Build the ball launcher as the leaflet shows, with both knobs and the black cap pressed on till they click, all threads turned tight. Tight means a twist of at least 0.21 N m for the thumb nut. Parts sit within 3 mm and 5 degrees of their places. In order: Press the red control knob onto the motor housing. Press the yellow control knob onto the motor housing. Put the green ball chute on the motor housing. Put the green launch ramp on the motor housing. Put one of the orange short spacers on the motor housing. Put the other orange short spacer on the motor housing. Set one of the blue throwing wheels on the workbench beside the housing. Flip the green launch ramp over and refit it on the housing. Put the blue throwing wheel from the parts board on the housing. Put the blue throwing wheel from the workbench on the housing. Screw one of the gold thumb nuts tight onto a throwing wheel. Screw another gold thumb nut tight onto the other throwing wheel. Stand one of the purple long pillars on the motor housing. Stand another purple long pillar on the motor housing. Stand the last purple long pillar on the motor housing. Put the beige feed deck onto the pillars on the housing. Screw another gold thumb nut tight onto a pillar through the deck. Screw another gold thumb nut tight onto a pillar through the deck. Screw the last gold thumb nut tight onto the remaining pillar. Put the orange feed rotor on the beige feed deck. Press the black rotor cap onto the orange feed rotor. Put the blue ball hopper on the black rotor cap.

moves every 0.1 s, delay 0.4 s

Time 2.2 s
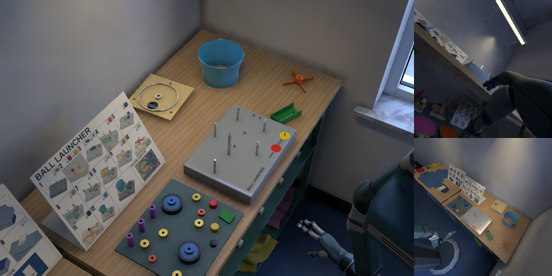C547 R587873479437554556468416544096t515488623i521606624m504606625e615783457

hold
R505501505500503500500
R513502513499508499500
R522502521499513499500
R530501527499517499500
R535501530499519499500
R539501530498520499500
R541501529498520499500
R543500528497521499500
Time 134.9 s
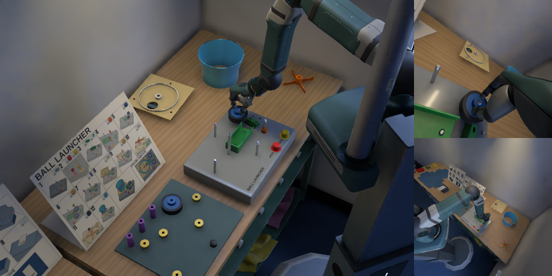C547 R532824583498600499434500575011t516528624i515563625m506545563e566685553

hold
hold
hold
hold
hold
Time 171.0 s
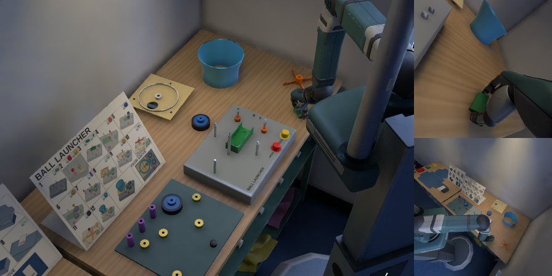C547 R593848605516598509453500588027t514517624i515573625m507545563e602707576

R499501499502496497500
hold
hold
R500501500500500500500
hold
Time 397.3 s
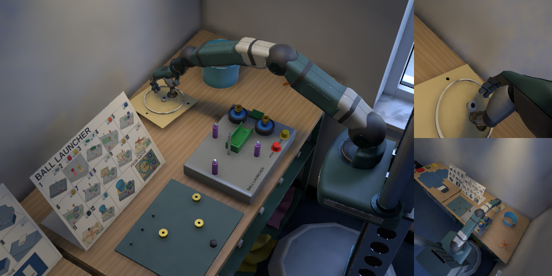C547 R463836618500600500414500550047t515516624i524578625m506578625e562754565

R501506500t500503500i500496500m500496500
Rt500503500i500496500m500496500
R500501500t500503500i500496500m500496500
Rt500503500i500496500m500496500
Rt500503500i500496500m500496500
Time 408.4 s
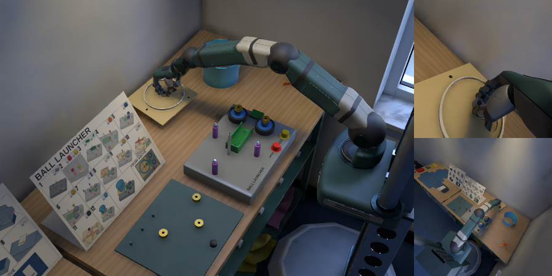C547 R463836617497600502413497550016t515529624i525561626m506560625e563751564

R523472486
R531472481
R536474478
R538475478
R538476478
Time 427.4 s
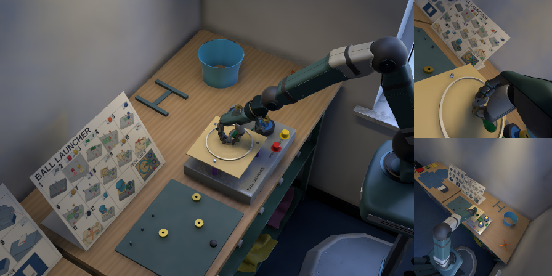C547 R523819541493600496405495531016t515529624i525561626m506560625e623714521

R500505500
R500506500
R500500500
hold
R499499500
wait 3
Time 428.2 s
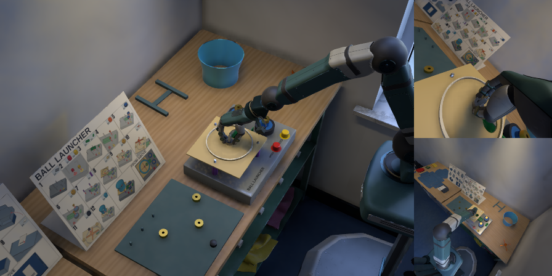C547 R523819541493600496405495531017t515529624i524561626m506560625e623714521

hold
R499499499500500501500
hold
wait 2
R499500500
R499502500
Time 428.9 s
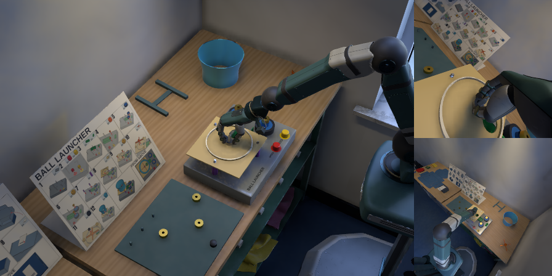C547 R523819541492600496405494531017t515529624i524561626m506560625e623714521

hold
R499503500
hold
R499502499
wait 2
R500500500
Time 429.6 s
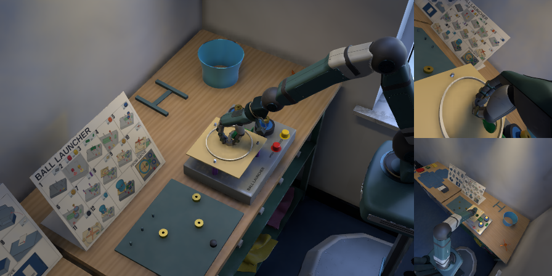C547 R523820541492600496405494532017t515529624i524561626m506560625e622714521

hold
hold
hold
R500499500
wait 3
Rt502520494i498487495
R500501500t501510498i499494498m500498499
R499502499t500499500i500501500m500501500
R499503499t500498500i500503500m500503500
Rt500496500i500504500m500504500
Rt500490500i499513499m500513500
Rt501488500i499511499m500511500
Rt501488501i500507500
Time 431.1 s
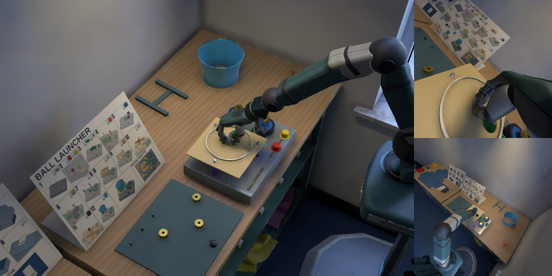C547 R523820541492600496405494532018t515528624i524562626m506561625e622714521

Rt501490500
R500499499500499500500t500492500
R499492496t500493500i500499500
R493486489500497500500t500498501m501500500
R486484480500495500500t500506501
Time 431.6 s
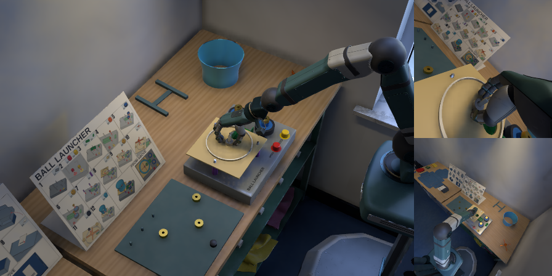C547 R523820541492600496405494531039t515520624i523574625m506573625e622714521

R483488477500495500500t500508501
R485494479500495500500t500506500
R491497486
hold
hold
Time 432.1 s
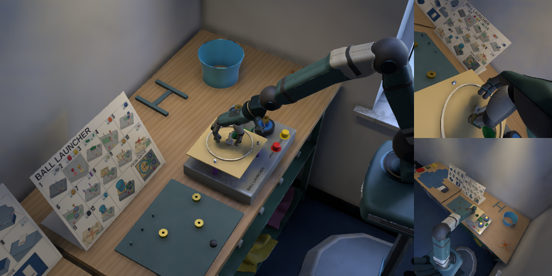C547 R520815537492600496404494528045t515514625i524573626m507573625e623714520

hold
hold
Rt499496501i499506501m499495497
Rt500486501i497517501m498480485
Rt500476500i496526499m499474469
Rt500474498i494524498m500478456
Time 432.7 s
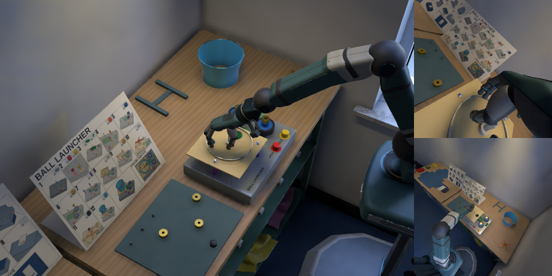C547 R516814531493600496403494523038t515520625i524573626m507573625e621714518

Rt500481497i494515497m501489469
Ri496507498m501497485
Rt500496499m500499494
Rm500500496
hold
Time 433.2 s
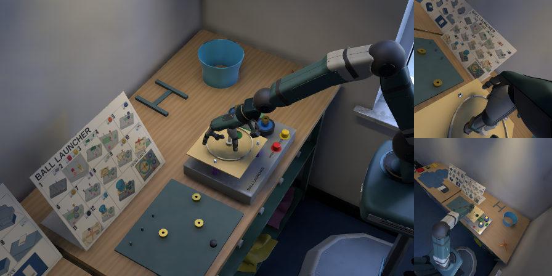C547 R516814531493600496403494523064t515494625i518601625m506544585e621714518

hold
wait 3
R496498493500499500500t500511501i499483501
R490497485500497500500
R483499476499496500500t500514501i500486501
R478503468498495500500t500512500i500487500
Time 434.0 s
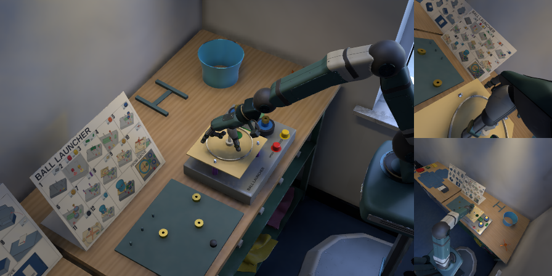C547 R516814531493600496403494523072t515488623i516605624m506543575e621714518

R473507462498495499500t500513500i500494500
R470510457497495499500t500512500i500495500
R469512455496496499500t500505500i500497500
R469512455496496499500t500503500
R469513455497496499500t500499500i500499500
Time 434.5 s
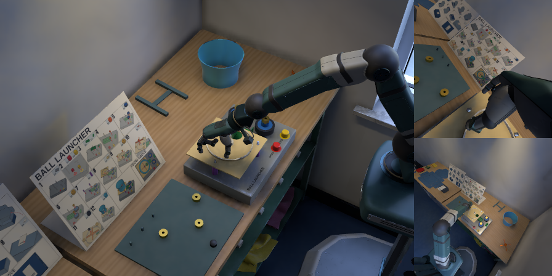C547 R508814520493600494402494518043t515505624i515583625m506543575e617717516

R469514455497496499500t501506499i501493499m500500498
R469515455497497499500t500502500i500499500m500500499
R470516455497497500500t500506500i500494500
R470518456498496500500t500499500i500503500m500500501
R471519457499496500500i500502500
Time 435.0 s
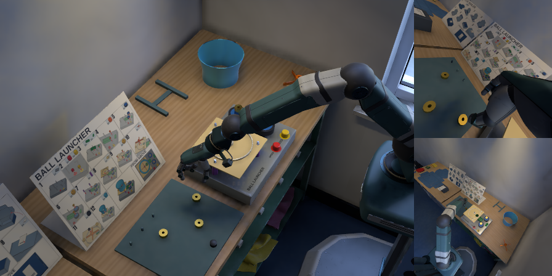C547 R493820498497599488401498510033t515513624i515579625m506543575e603727510

R474519462499496500500
R478518468499496501500t500499500
R484517477
R490517485500498501500
R495513493
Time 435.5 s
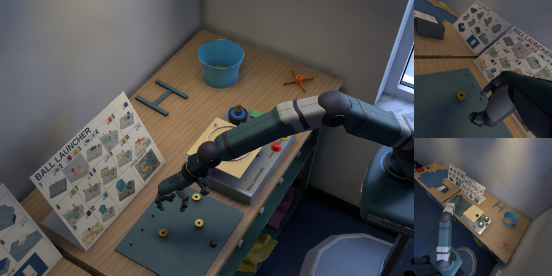C547 R477829476500599485400501504029t515516624i515577625m506543574e589744501

R499509497
R500505500
hold
hold
hold
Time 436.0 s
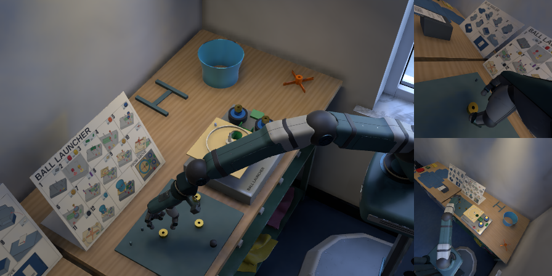C547 R471837468500599485400500500030t515515624i515578625m506543574e582757496

R501506500t500505500i500495500
R501513500
R501516500
R501514500t500504500i500496500
R501510500i500496500
R500506500t500503500i500496500
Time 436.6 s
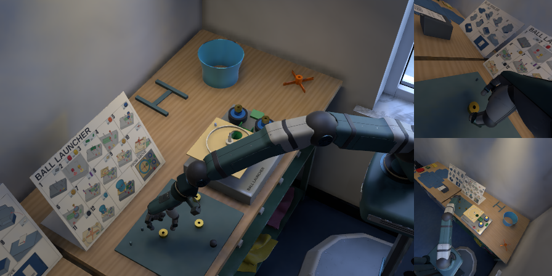C547 R471838468500599485400500500029t515516624i515577625m506543574e582758496

Rt500504500i500496500
Ri500496500
Rt500504500i500496500
Rt499504500i499496500
Ri499496500
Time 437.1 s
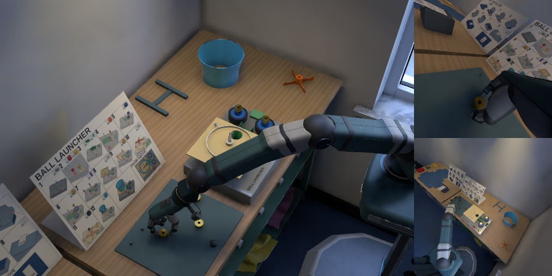C547 R472845468500599485400500500020t516522624i516570625m506543574e581761496

Rt500499500i500498500
R500495501t501504499i501495499m500500499
R501489502t501509498i501491497m500500497
R503480507500501500500t501514496i502488496
R506473514500502500500t501513497m500500497
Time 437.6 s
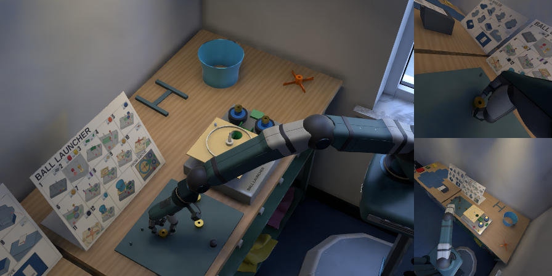C547 R472845468500599485400500500013t515527624i515566626m506543574e581761496

R511469527500504500500t501513497i502489497m500500497
R516468537500505500500m500500497
R519471544500506500500m500500497
R520474547500506499500m500500497
R520478548500507499500
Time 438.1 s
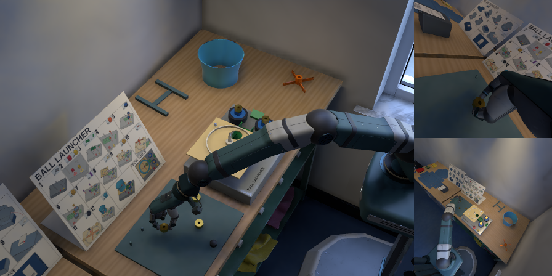C547 R473838470500599485400500501011t515528624i516564625m506543571e583755497

R520480550500507499500m500500497
R521482551500507499500
R521483551501508499500t502512497m500500497
R522484552500508500500
R522485552500508500500
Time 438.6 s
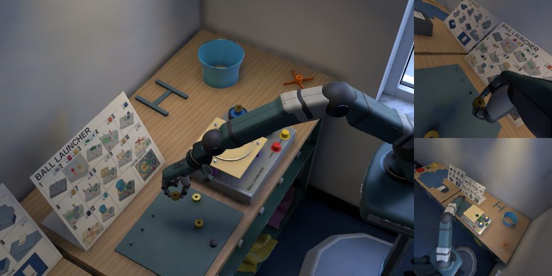C547 R482824491498599485401499512011t515528624i516564625m506544567e593737506

R521487552500509499500m500502499
R521489553500509499500
R522490553501509499500
R522490554501509500500
R522492554500510500500
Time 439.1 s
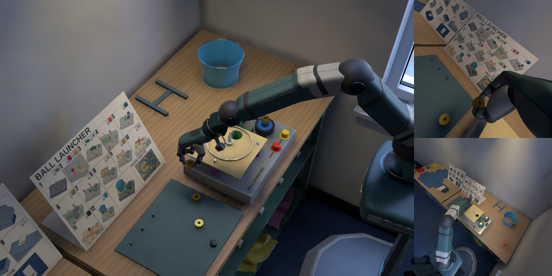C547 R493815517495599485403499526011t515528624i516564625m506544563e604726515

R522494553500510499500
R521497548500509499500
R518500542501507500500
R513506532501506500500
R509510522500504500500
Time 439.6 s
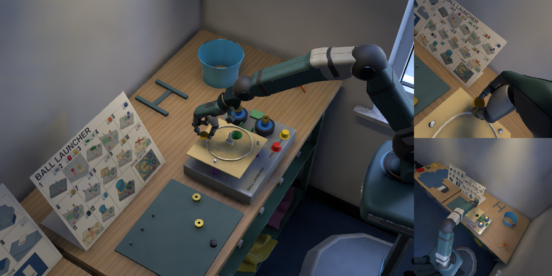C547 R503811543493599486409499542012t515528624i516564625m506545563e612720523

R504511511
R502508505
R501505502
R500502501500500500500
R500501500
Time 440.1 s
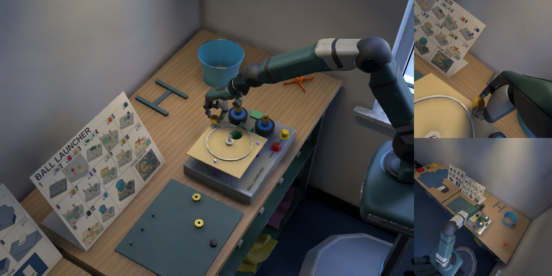C547 R511812561492599487415500552012t515528624i516564625m506545563e615719528

hold
hold
hold
R501501500
R501503500500501500500
R501504500
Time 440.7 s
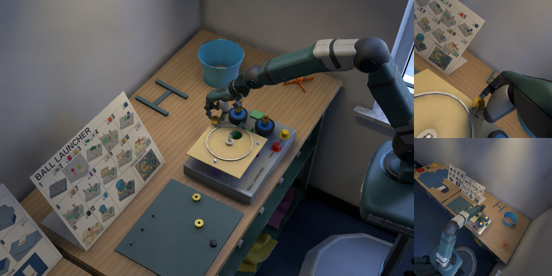C547 R512814562492599488415500553012t515528624i516564625m506545563e614720529

R501505500
R501506499500500500500
R500506500
R500504500
hold
R500500500
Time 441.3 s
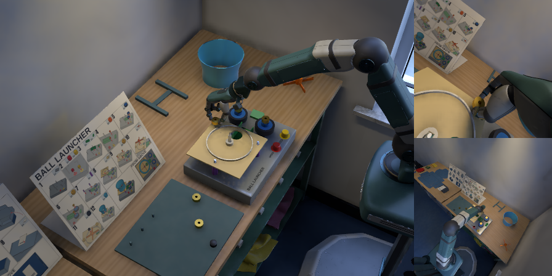C547 R512816562492599487415500553012t515528624i516564625m506545563e614720529

hold
Rt503512497
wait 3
R500500498t502508498i501491498
R500499498500499500500t500502499i500497499
R500499497503496499500t500499500i500501500
R499499497505491497500t500496500i500503500
R499499498507488496500t501495500i501504500
R499500499508488496500
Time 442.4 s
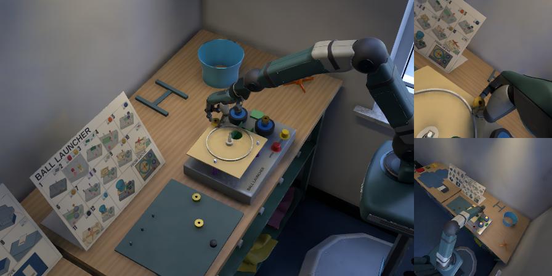C547 R512818562492599487415500553012t515529624i516565626m506545563e614721529

R500500499506490497500i500502500m500500501
R500500499504493498500m500499505
R500500499502496499500t499499501i499501500m500498507
Rm500498508
Rm500500506
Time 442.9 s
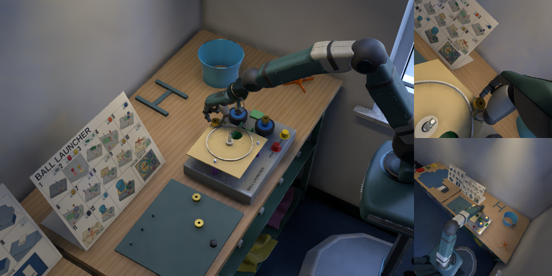C547 R512817561498600497408500539019t516524624i516570626m506545563e613721529

Rm500500504
Rt500507500i500495500m500500503
hold
R500500501500500500500t500506500i500494500
Rt500506500i500499500
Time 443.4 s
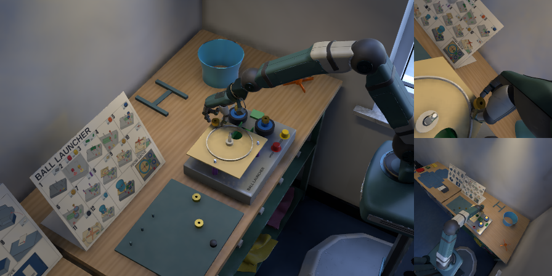C547 R512817561500600500406500534020t515522625i515571626m506543572e613721529

R500500500t500502499i500497499
Rt500506498i500493498m500500499
Rt500510497i501488497m500500497
Rt501512497i502487497
Rt501512497m500500497
Rm500500497
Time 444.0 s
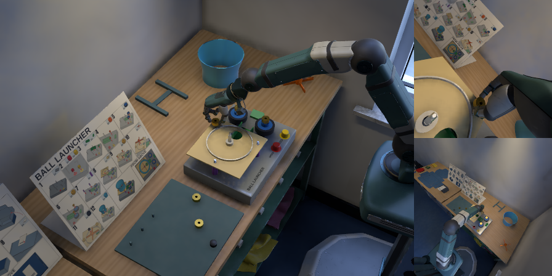C547 R512817561500600500406500534012t515529625i515567626m506543574e613721529

Rt501510497i501490497m500500497
Rt500506498i500494498m500500497
Rm500500497
Ri500494499m500500497
Rm500501498
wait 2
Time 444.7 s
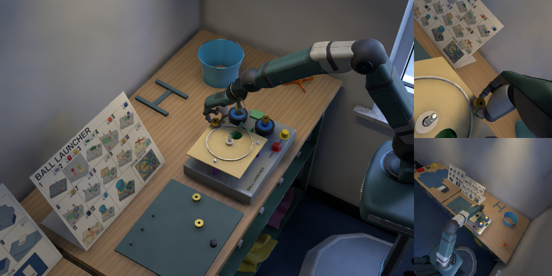C547 R512817561500600500406500534010t515529624i516566625m506543568e613721529

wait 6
Rm500500501
Rt500496500i500504500m500500502
Rt498495500i501505500m500500503
Rt493497500i507503500m500500503
Rt487502500i513498500m500500503
Rt485507500i515493500
Rt490508500i510492500m500500502
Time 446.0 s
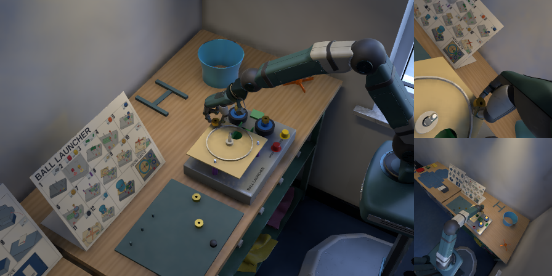C547 R512817561500600500406500534014t515527624i515568626m507544567e613721529

Rt499510500i502491499
Rt507513499i495488497
Rt511514498i492486496m500500501
Rt512510499i494491497
Rt511509499i495492498
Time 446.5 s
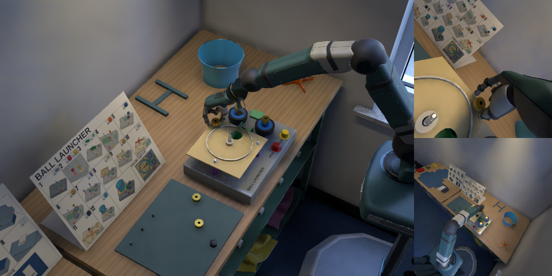C547 R512817561500600500406500534007t499532624i532563626m506544570e613721529

Rt511509499i496493498
Rm500500501
Rt510510498i496492497
hold
Rt510511498
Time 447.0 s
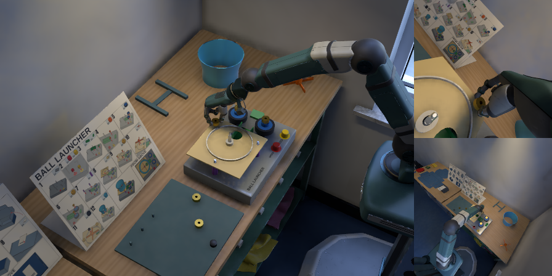C547 R512817561500600500406500534003t503533625i527559625m506544572e613721529

hold
hold
Rt506513497
Rt501506499i500499499
Rt497499499i503505500
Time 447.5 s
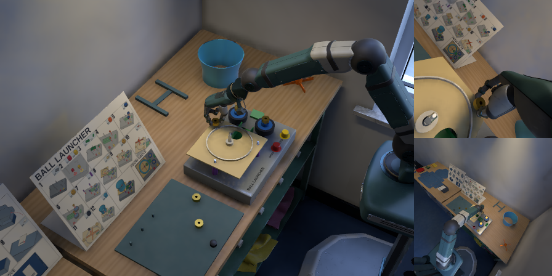C547 R512817561500600500406500534005t504532625i526560626m506544572e613721529

Rt497497499i503506500
Rt502496499i499507500
Rt508495500i493507500
Rt512495500i489505500
Rt501500500i499500500
Rt499500500i500499500
Rt504498500i496500500m500500502
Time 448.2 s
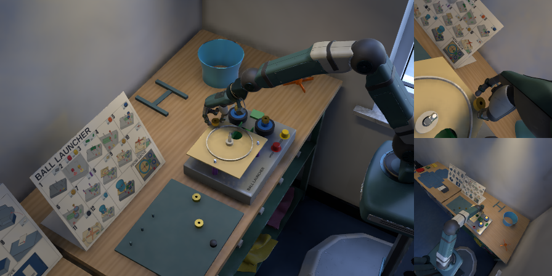C547 R512817561500600500406500534011t502529624i528566626m506544572e613721529

Rt507497500
Rt506498500
Ri497500500
R499500500
R496499498
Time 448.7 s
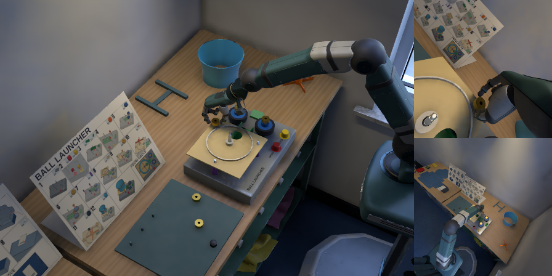C547 R512817561500600500406500534016t509526624i521570626m506544573e613721529

R491498496500498500500
R485499491500497500500
R486500486500497500500
R506499484
R526499488
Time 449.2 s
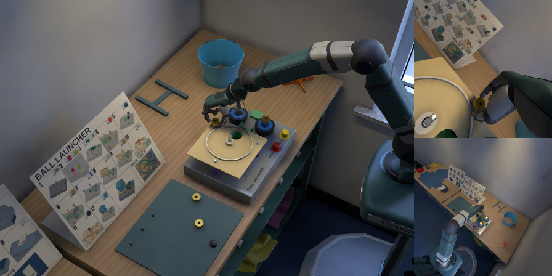C547 R511817561500600500406500534018t515524624i515570626m506544574e612721529

R524498505500502501500
R510499521500504500500
R508501529500505499500
R513501531500506499500i499498499
R498501527i500494499
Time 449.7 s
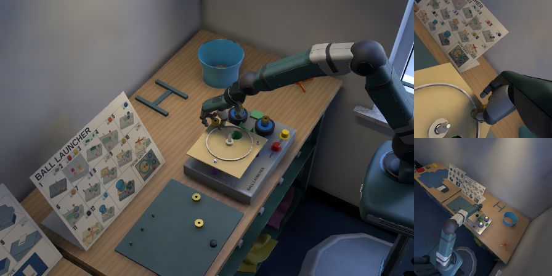C547 R512817555500600500405500531019t515523624i515570626m506544574e614720527

R477501518i500495499
R477503498500498500500i500499500
R490501479500496500500
R492498470500494501500
R487499469500494501500
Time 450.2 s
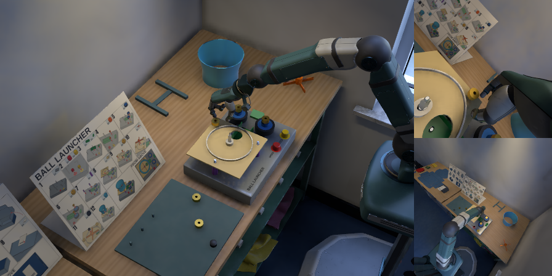C547 R516816567499600500408500538019t515524624i515570625m506544574e615720530

R503500475t507505500
R524499486500499500500t504506500
R525497505500502500500t501502500
R511499521500504500500t499500500
R508502528499506499500
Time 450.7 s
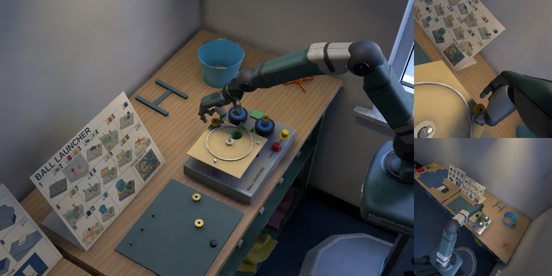C547 R508817559500600500405500532022t513520625i515570625m506544574e610723528

R513502530499506499500
R499501528
R478501518i500495499
R477503497500498500500i500499500
R489501479500496500500
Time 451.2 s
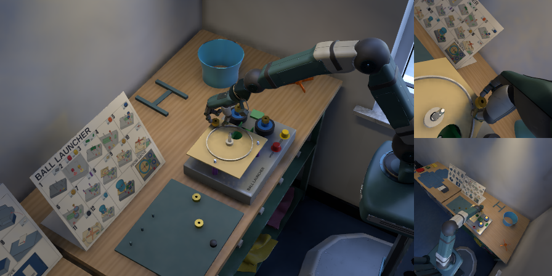C547 R514817561499600500406499535020t516524624i516574626m506544574e615719528

R491498470500494501500
R487499469500494501500t505501500
R503500475t507505500
R524499486500499500500t504505500
R525497504500502500500t500502500
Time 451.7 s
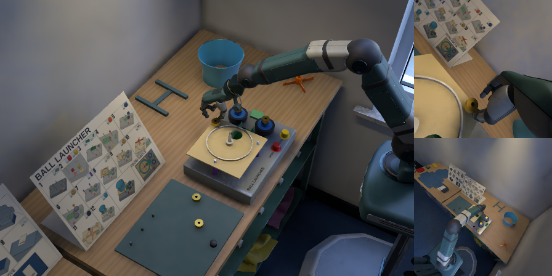C547 R510817565500600500407500536019t511523624i515570625m506544574e611723530

R511499521500504500500t499500500
R508502529500506499500
R513502530500506499500
R498501527
R477501518i500495499
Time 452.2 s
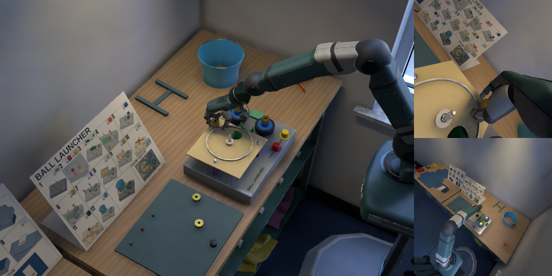C547 R514816556499600500405499531018t517524625i515570625m506544574e615719527

R477503498500498499500i500499500
R490501479500496500500
R491497469500495501500
R488498469500495501500
R504500475500496500500t506506500
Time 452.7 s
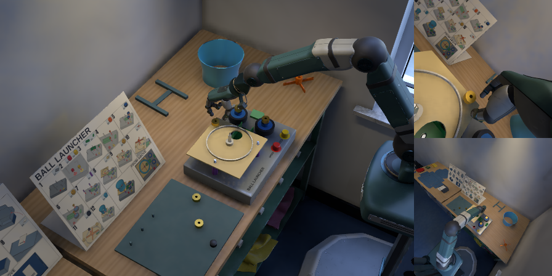C547 R512817568500600500407500538018t516524625i515570625m506544574e612722531

R524499486500499500500t503505499
R524497504500502500500t501501500
R511499521500505500500t499500500
R508502529500506500500
R513502530500506499500
